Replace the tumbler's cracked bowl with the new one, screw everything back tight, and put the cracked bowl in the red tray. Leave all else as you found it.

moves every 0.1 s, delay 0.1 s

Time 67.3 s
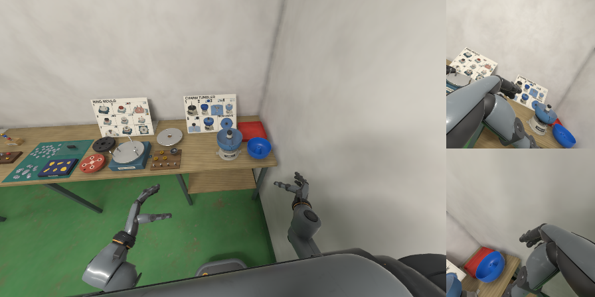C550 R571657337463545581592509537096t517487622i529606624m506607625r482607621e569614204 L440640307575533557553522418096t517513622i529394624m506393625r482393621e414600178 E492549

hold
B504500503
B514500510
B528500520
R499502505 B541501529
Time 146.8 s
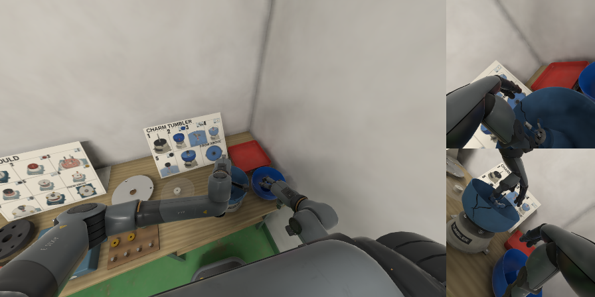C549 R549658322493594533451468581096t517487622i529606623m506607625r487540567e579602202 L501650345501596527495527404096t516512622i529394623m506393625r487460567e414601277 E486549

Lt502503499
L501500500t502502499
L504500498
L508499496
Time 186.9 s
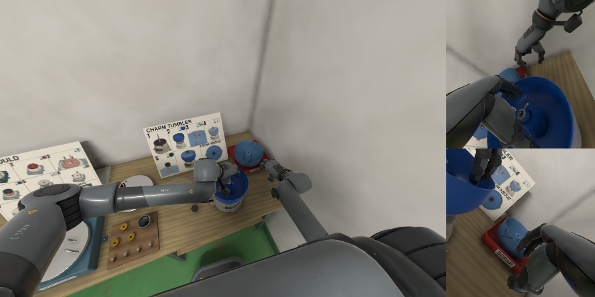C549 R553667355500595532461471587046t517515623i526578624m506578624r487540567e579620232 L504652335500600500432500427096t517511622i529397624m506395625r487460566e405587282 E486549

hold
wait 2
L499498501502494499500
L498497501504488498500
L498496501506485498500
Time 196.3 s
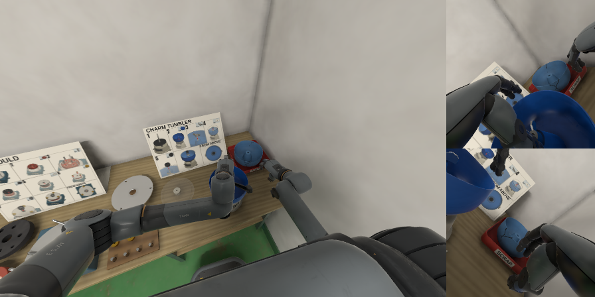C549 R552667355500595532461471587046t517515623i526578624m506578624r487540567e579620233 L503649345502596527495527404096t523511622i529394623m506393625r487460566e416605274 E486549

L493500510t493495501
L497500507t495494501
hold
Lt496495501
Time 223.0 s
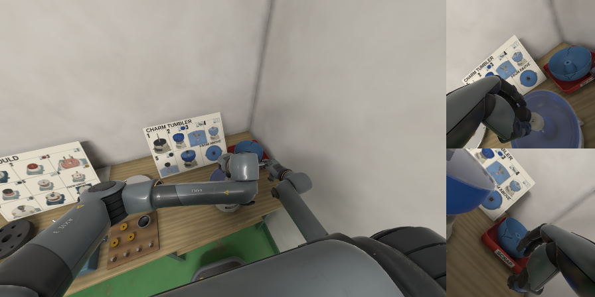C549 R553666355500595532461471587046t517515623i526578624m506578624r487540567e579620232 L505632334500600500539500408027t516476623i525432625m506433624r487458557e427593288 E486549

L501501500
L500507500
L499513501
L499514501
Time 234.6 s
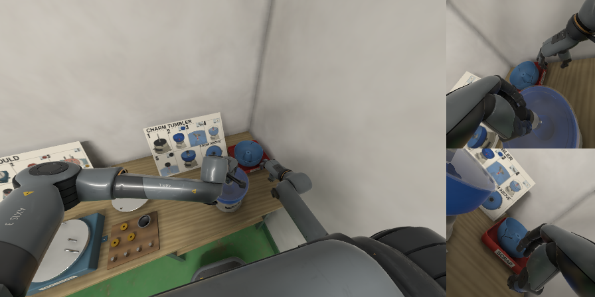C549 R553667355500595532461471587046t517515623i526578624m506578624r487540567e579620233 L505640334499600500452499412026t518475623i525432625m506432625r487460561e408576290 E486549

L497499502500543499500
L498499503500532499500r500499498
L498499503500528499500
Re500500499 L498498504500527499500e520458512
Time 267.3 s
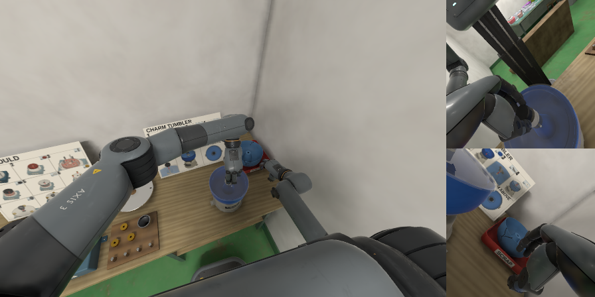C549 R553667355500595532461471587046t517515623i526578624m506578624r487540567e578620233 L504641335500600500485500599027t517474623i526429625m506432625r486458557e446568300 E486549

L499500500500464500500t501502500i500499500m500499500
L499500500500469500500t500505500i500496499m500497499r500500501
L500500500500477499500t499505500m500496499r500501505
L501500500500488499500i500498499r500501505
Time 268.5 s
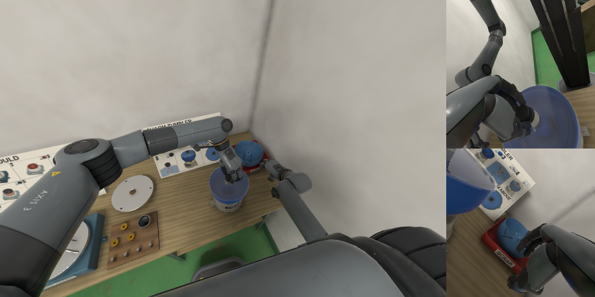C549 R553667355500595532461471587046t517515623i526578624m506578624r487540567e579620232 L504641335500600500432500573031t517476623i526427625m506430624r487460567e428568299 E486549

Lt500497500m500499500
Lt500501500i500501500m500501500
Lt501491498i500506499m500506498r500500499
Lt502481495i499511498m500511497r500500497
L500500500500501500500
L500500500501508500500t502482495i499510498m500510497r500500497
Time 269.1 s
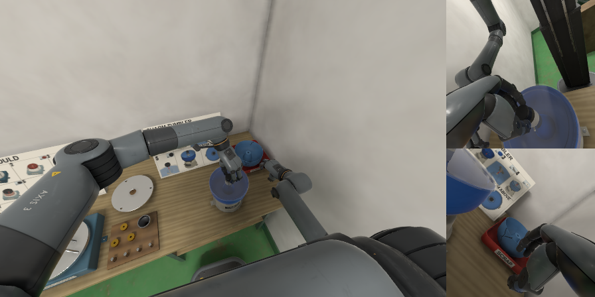C549 R553667355500595532461471587046t517515623i526578624m506578624r487540567e579620232 L504641335500600500432500573026t517472623i526429625m506432624r487460565e428568299 E486549

L500500500501516500500r500500497e516497503
L500500500500519500500r500500497
L500500500500519500500t500479493i499511497m500511496r500500497
L500500500500520500500t499477492i499513497m500512495r500500497
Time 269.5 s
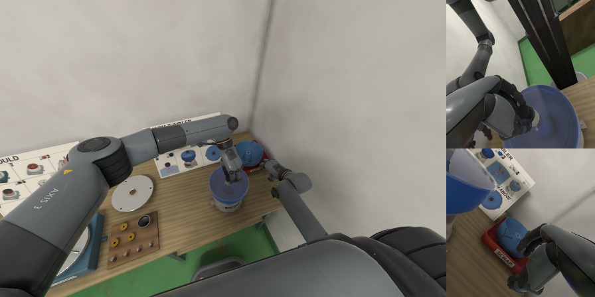C549 R553667355500595532461471587046t517515623i526578624m506578624r487540567e578620232 L504641335500600500446500584025t519472623i526429625m506433624r487460562e433567300 E486549

L499500500500520500500t499474491i499514497m500513495
L499500500500520500500r500499498
L499500500500520500500t498475491i499514496r500499498
L499500500500520501500
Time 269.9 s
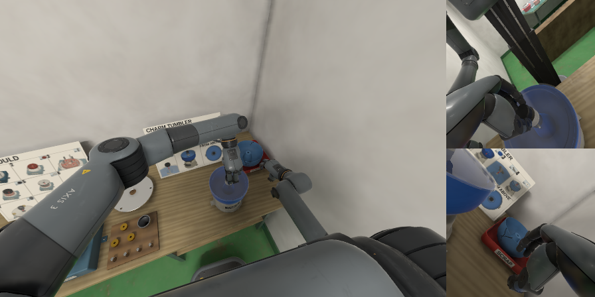C549 R553667355500595532461471587046t517515623i526578624m506578624r487540567e578620232 L504641335501600500476500597024t520471623i526429625m506433624r487459558e442568300 E486549

L499500500501519501500e519495499
L498500500501512500500t497475491r500499499
L498499500500505500500
hold
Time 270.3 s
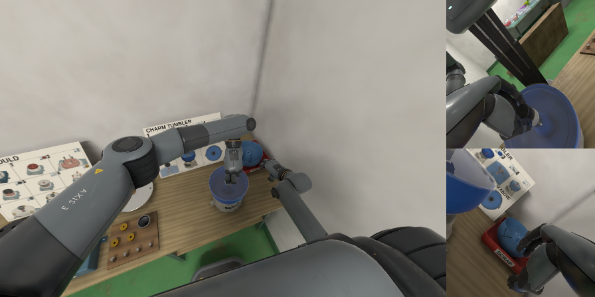C549 R552667355500595532461471587046t517515623i526578624m506578624r487540567e578620232 L504641336500600500496500600024t520471623i526429624m506433624r487458557e449567300 E486549

hold
L498500500500508500500
L498500500500515500500
L498500500500518500500t495475491
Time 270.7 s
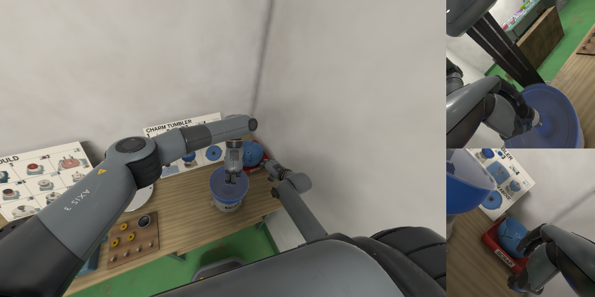C549 R553667355500595532461471587046t517515623i526578624m506578624r487540567e578620232 L505641335500600500503500600024t520471623i526429624m506433624r486458556e451567300 E486549

L498500500501517500500
L497499501501511501500
R497499500 L495499501t503477491i499515496
hold
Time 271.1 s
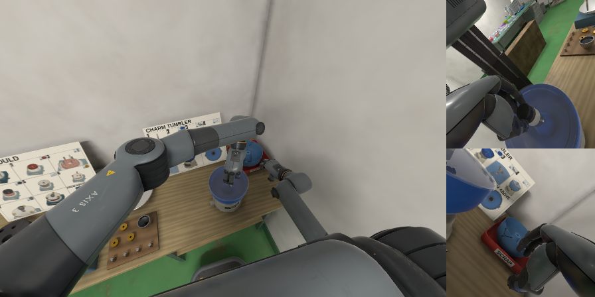C549 R552667355500595532461471587046t517515623i526578624m506578624r487540567e578620232 L505641335500600500522500598021t512469622i526428624m506436624r486458556e455567299 E486549

hold
Lt506484495i499512498m500507497
Lt502494499i500504499m500502499
Lt500501500i500499500m500499500
Lt500501500i500499500m500499500
Lt500501500i500498500m500498500
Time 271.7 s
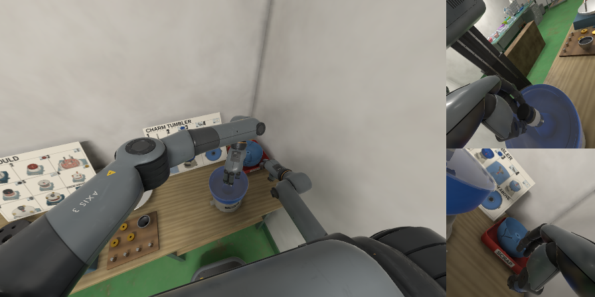C549 R552667355500595532461471587046t517515623i526578624m506578624r487540567e578620232 L505641335500600500522500597022t510470622i526428624m506435624r486458556e455567299 E486549

Lt501501500i500498500m500498500
R499500500 Lt502507500i501494500m500493500r500501502
R500500500 L497500502t505513501i501492500m500489500r500501505
Lt506513501i501494500m500489499r500501505
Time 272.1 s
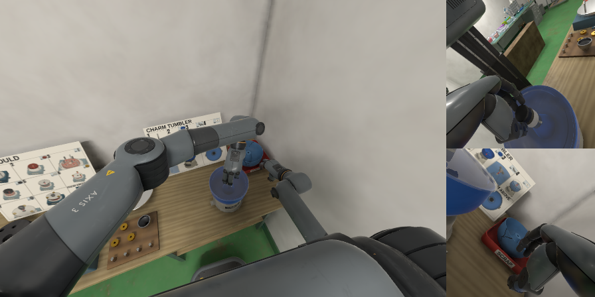C549 R552667355500595532461471587046t517515623i526578624m506578624r487540567e578620232 L504641335500600500522500597034t511476622i526423624m506428625r487458557e455567299 E486549

Lt505507501i500499500m500494500r500501506
L502498499i500502500m500499500r500501505
L501488499i500503500m500502500r500501504
L500476499i500501500m500501500
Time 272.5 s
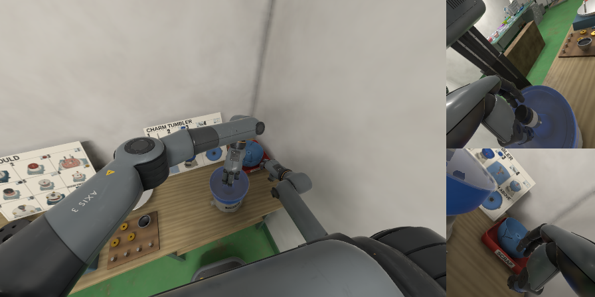C549 R553667355500595532461471587046t517515623i526578624m506578624r487540567e578620232 L504640335500600500522500597048t516485623i527421624m506420624r487460565e455567299 E486549

L495468498501496499500r500500501e478481507
L491466495501491498500t500502500i500498500m500498500r500500501e465479506
L487474492502487497500e457486504
L485484490502484496500t500503500i500498500m500497500e454491500
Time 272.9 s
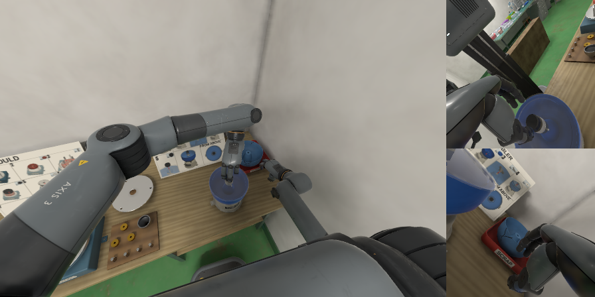C549 R553667355500595532461471587046t517515623i526578624m506578624r487540567e578620232 L503628335501600502516498599048t517485623i526421624m506421624r487460566e446560301 E486549

L484491489502483496500
L484493489503482496500t500503500i500498500m500498500
L484495488503482496500i500498500
L484495488502483495500t500502500i500497500m500498500
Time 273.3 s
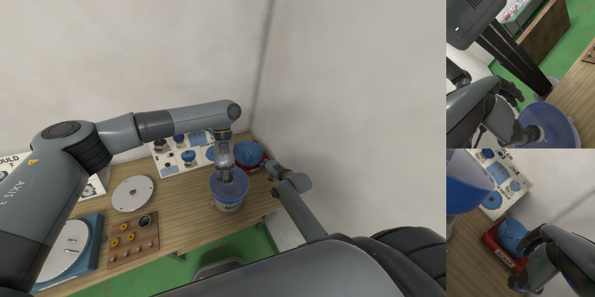C549 R553667355500595532461471587046t517515623i526578624m506578624r487540567e579620232 L496623330506599509488492599054t516489623i527418624m506418624r487460567e427557300 E486549

L484495489502483495500t500502500
L484496489503483496500i500498500m500498500
L484496489503483496500t500502500i500498500m500498500e464493482
L484495489503483496500t501502500i500498500m500498500
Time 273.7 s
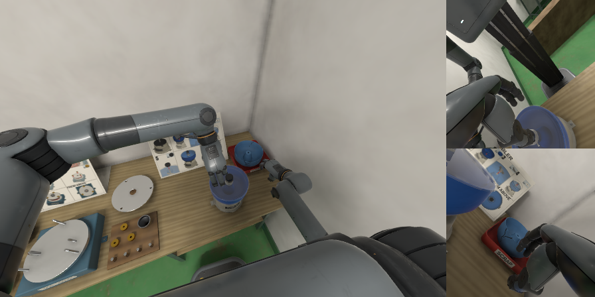C549 R553667355500595532461471587046t517515623i526578624m506578624r487540567e579620232 L489621325510598515463489592059t516491623i527416624m506416624r487460567e409557294 E486549

L485494489503483496500t501503500i500497500m500497500
L485495489503483496500i500498500
L484496489503483496500t500503500i500497500m500497500
L484495489503483496500
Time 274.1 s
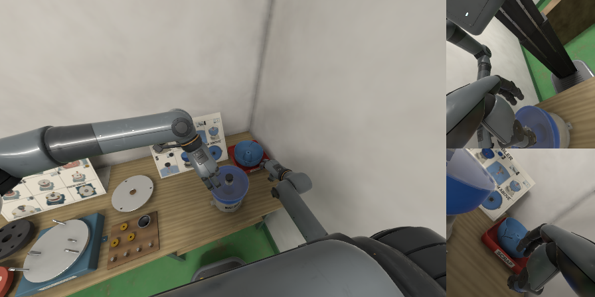C549 R553667355500595532461471587046t517515623i526578624m506578624r487540567e579620232 L482619321511597523440488579064t517493623i527413625m506413624r487460567e395554285 E486549

L485495489503483496500t500503500i500498500m500498500
L487496490502485496500
L492498494501491498500i500499500
hold
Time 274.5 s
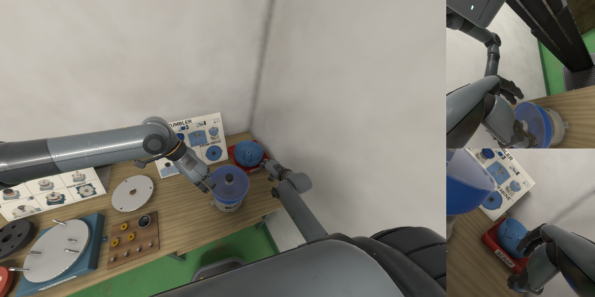C549 R553667355500595532461471587046t517515623i526578624m506578624r487540567e579620232 L477617317510595529423489562069t517496624i527411625m506411624r487460567e384552273 E486549

hold
hold
hold
hold
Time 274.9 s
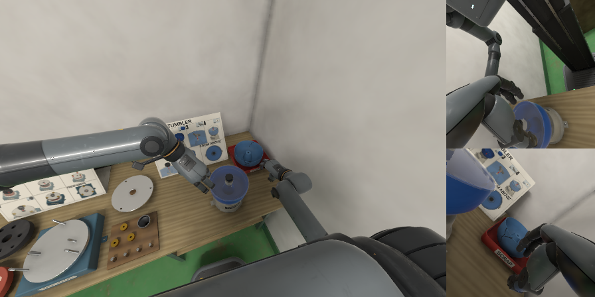C549 R553667355500595532461471587046t517515623i526578624m506578624r487540567e578620232 L476617317510595529422489562070t517497624i527410625m506411624r487460567e382551272 E486549

hold
hold
hold
hold
hold
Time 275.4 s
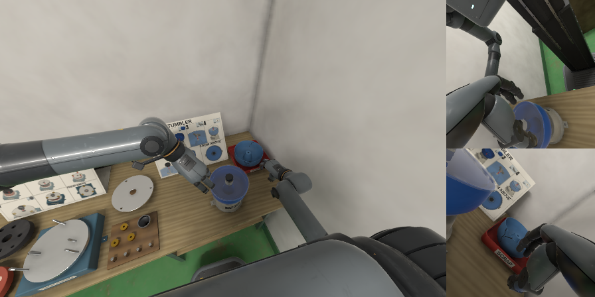C549 R553667355500595532461471587046t517515623i526578624m506578624r487540567e579620232 L476617317510595529422489562070t517497624i527410625m506411624r487460567e383551272 E486549

L500500499
hold
hold
hold
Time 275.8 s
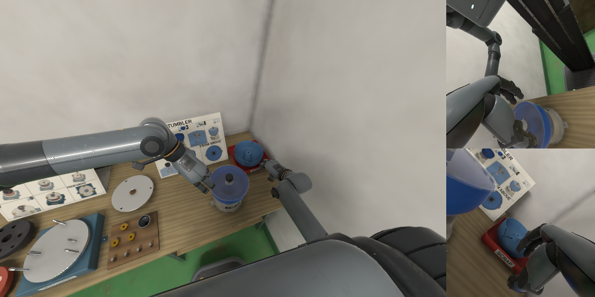C549 R553667355500595532461471587046t517515623i526578624m506578624r487540567e579620232 L476617317510595529422489562070t517497624i527410625m506411624r487460567e383551272 E486549

hold
hold
hold
hold
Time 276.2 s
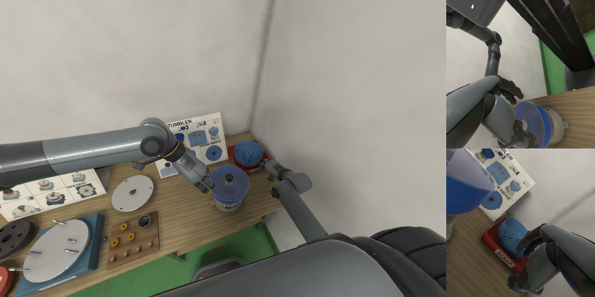C549 R553667355500595532461471587046t517515623i526578624m506578624r487540567e579620232 L476617317510595529422489562070t517497624i527410625m506411624r487460567e383551272 E486549

done
